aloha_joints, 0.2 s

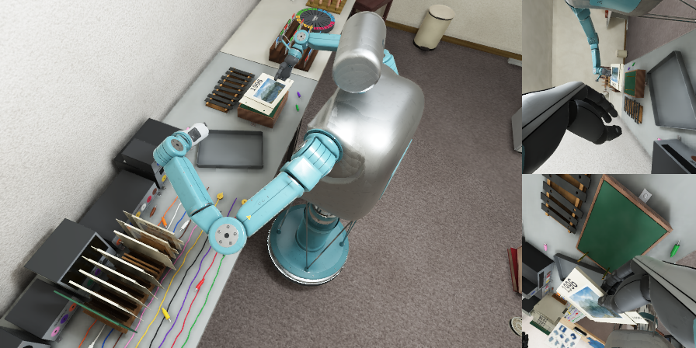R joints 57 60 -61 82 129 -74 91, 468 -232 206, -8 100 5, 0 5 -100, 1, tips 15 39 125, 24 55 126, 6 54 126. L joints 31 71 -15 107 123 -62 -99, 469 289 304, 61 -32 -73, 25 95 -20, 15, tips 15 -32 124, 24 -62 126, 7 -62 126. Torso joints 328. Base. Camera -82 745 1110, 28 -48 -83, -81 -58 5
[0.550, 1.246, -0.257, 1.871, 2.154, -1.084, -1.734, 0.16, 0.015, -0.032, 0.124, 0.024, -0.062, 0.126, 0.007, -0.062, 0.126, 0.995, 1.055, -1.060, 1.434, 2.254, -1.299, 1.581, 0.01, 0.015, 0.039, 0.125, 0.024, 0.055, 0.126, 0.006, 0.054, 0.126, 0.328, 0.000, 0.000, 0.000]

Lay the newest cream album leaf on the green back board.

[0.552, 1.245, -0.259, 1.871, 2.152, -1.085, -1.732, 0.16, 0.015, -0.032, 0.124, 0.024, -0.062, 0.125, 0.007, -0.062, 0.126, 0.994, 1.054, -1.060, 1.432, 2.256, -1.300, 1.579, 0.00, 0.017, 0.058, 0.118, 0.022, 0.047, 0.123, 0.006, 0.048, 0.123, 0.328, 0.014, -0.055, 0.051]
